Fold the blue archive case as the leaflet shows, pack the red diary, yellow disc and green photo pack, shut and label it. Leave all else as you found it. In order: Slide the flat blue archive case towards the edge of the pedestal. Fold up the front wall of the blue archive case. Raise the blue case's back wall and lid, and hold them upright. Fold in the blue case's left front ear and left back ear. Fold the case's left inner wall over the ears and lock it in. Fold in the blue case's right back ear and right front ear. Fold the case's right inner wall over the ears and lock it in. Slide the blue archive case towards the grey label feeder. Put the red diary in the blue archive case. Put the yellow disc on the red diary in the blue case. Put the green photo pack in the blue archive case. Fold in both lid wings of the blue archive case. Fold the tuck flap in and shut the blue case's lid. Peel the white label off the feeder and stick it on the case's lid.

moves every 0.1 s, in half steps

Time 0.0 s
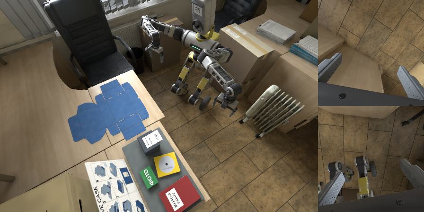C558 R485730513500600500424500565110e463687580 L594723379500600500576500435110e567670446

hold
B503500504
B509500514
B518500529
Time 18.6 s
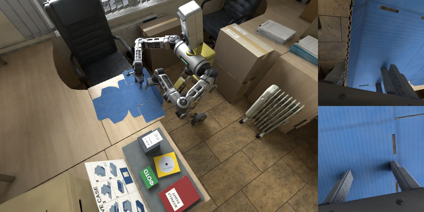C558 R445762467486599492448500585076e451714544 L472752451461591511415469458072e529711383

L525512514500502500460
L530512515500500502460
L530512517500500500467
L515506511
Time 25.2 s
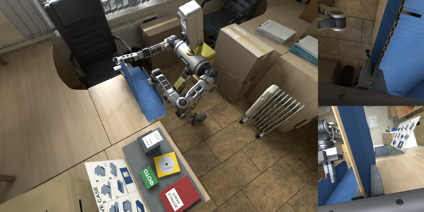C558 R424731465547494412412494453003e461741546 L478754456482595524411495454003e528713385

R515528507
R513528507
hold
hold
hold
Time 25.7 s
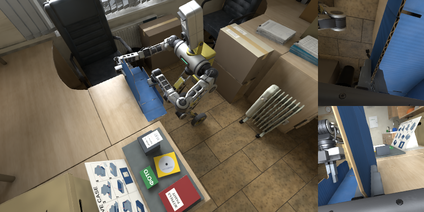C558 R426730465547494412412493453003e462742548 L478754456482595524411495454003e528713385

L489506495494494503540
L489506495494494503540
L492506497496494500540
L498502500496498500525
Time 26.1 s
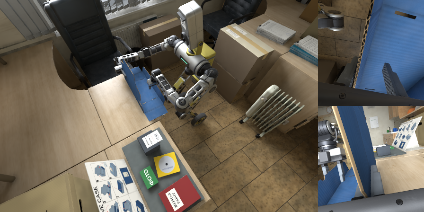C558 R426730466548494412412494452003e462742548 L477754455481596522413493452061e528713385

hold
hold
L512502475498502500500
L538502432494504503500
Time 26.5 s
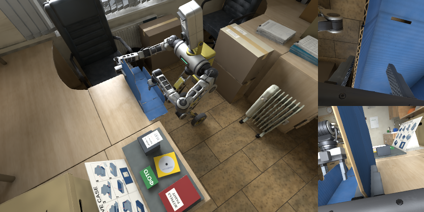C558 R426730466548494413412494452003e462742548 L479754452480596520412491453064e529712384

L555502401492506505500
L556502392492506505500
L549506395494506503500
L537508396
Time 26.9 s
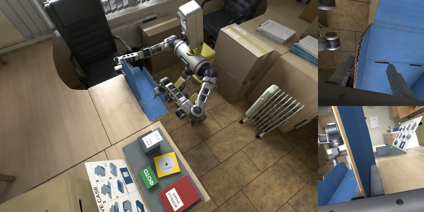C558 R426730466548494413412494452003e462742548 L491755429477596516411486457064e549712370

L514508412
L490506439498500500500e535492487
L461506465494498501500
L428504485488498503500
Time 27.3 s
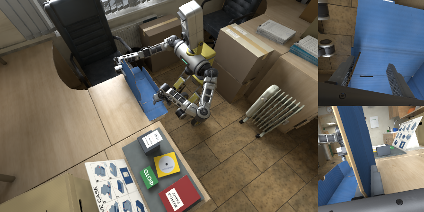C558 R426730466548494413412494452003e462742548 L487756417476596513411484457064e558712366

L415502512484498503500
L419500538480496502500
L435500554482496496500
L451502561485496489500
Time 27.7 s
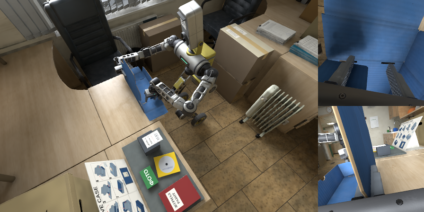C558 R426730466548494413412494452003e462742548 L471756425478598500411480458064e539710376

L480502528497498494500
L513500467513504511500
L532500413520506520500e612516427
L530498389514504517500e619510435
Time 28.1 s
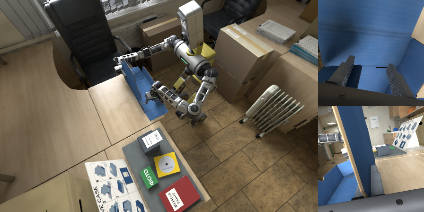C558 R426730465548494413413494452002e462742547 L474755416471595508412477458064e545711372

L518500390505502512500e594502457
L505502399501500508500
L480502415503502508500
L448502435507504509500
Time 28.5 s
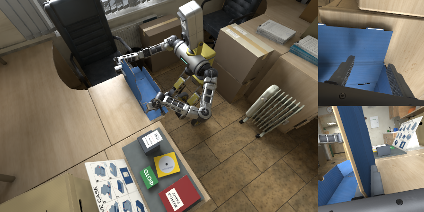C558 R426730466548494413413494452002e462742548 L473755396464593511413472459064e560712365

L432502456509504511500
L436502482513504511500
L451502513519506512500
L466502545525508514500
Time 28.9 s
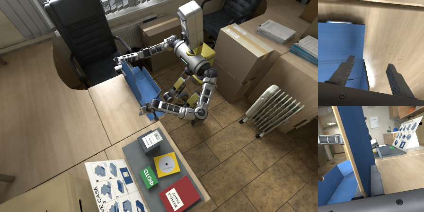C558 R426730466548494413412494452002e462742548 L461755395457587524414469459064e555715368

L497502558523508510500
L541502550511504505500e537506489
L562502542498498496500e543490484
L560506543489496487500
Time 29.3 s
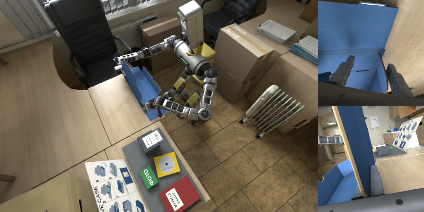C558 R426730466548494413413494452002e462742547 L468755404455584530414469459064e560717366

L538506543484494477500
L514504541481494472500
L492504547479494472500
L479504554480494474500
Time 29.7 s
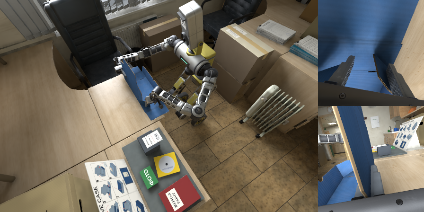C558 R426730466549494413413494451003e462742547 L472756415472595514411481458063e551713369

L472504563482494478500
L468504569484496481500
L466504571487498485500
L466504571489500489500
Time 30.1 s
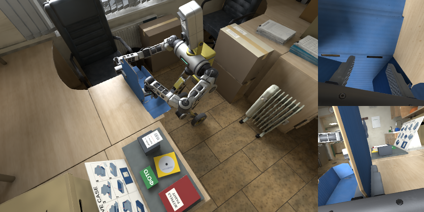C558 R426731466550493414413494450003e462742547 L466756429485599502411487456063e532709381

L485506536498502496500
L517504470511504505500e539506464
L543504422521504510500e591514423
L556506412525504510500
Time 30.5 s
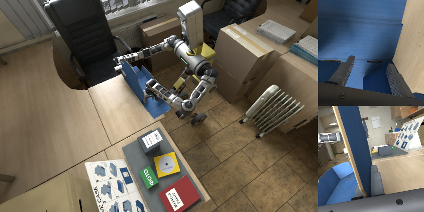C558 R426731466550493414413494450003e462742547 L470756421482598510411488457064e536709377

L567504420529504511500
L580498428531504513500
L592496435534504515500
L597496443536506515500
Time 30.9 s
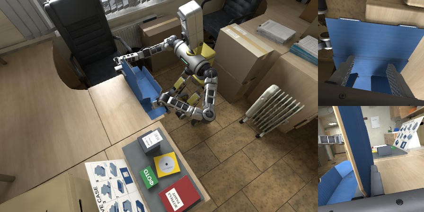C558 R426731465549494413413494451003e462742547 L489755407472590533411488457064e566715364

L597502445535506513500
L598512447533504513500
L598522447531504513500
L596530449529504513500
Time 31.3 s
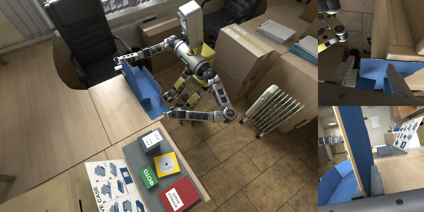C558 R426731465549494413413494451003e462742547 L510758395465576555410489457064e598713364

L573528459523502510500
L534514481
hold
L498502500500502500500
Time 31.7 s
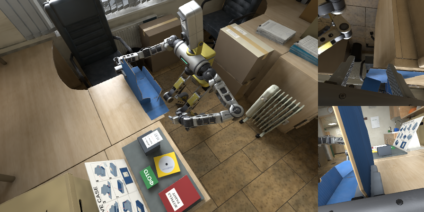C558 R426731465549493413413494451003e462742547 L517761391463570560410489457064e608710367

L498502500
hold
L482496518491498495500
L454490546479492488500
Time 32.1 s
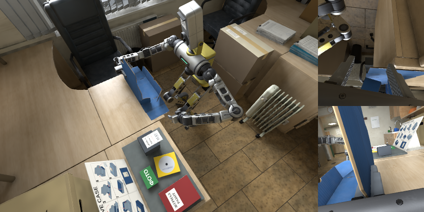C558 R426731465549494413413494451003e462742547 L516761393463572559410490457064e607710367

L436482566468488485500e432514480
L430478571464488485500
L428478569465486487500
L428484567465486487500
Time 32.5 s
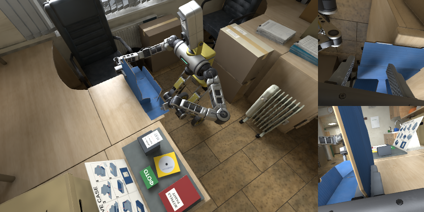C558 R426731465549494413413494451003e462742547 L500756409468589533414487452064e587714363

L429490559467488489500
L428498549471492491500
L430504545473494492500
L430504545475494494500e381486539
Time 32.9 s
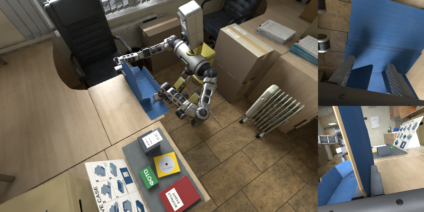C558 R426731465549494413413494451003e462742547 L485755420473596511415481450064e557715367

L432504546477496494500e388480548
L437504552479496492500
L447504555485496491500
L461504554491498489500
